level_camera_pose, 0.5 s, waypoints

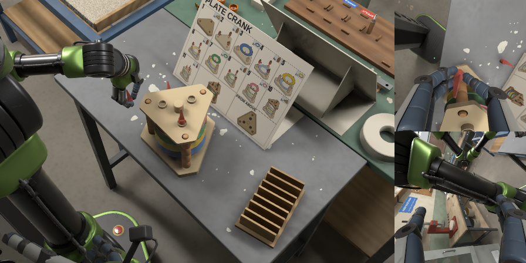R -189 599 203, -76 32 57, 51 83 21, 126, tips 0 -75 146, 12 74 147, -12 74 147. L -193 1017 781, 0 100 0, 59 -1 80, 6, tips 0 12 145, 12 -13 147, -12 -11 147. Base. Camera 2019, 0 84 55, 100 0 0
R453650301424532557551583521126t500500500i500500500m500500500 L452754445500600500559499580006t500500500i500500500m500500500 B500500500

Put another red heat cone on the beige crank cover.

L468731439499600500562500579000t500492497i500509497m500506498
